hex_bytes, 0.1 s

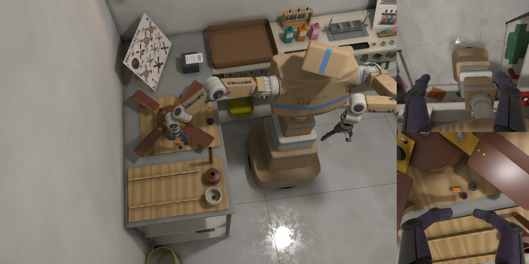R -223 1641 789, 0 100 0, 99 0 -15, 35, tips 0 -26 130, 0 25 131. L 642 1602 763, 0 100 0, -99 0 -11, 126, tips 0 75 146, 0 -74 147. Base. Camera 1754, -6 89 45, 100 7 0

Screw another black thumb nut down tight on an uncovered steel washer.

7FB80383C800800800B98800800800800800800800800800800800800000800800800800800800800800800
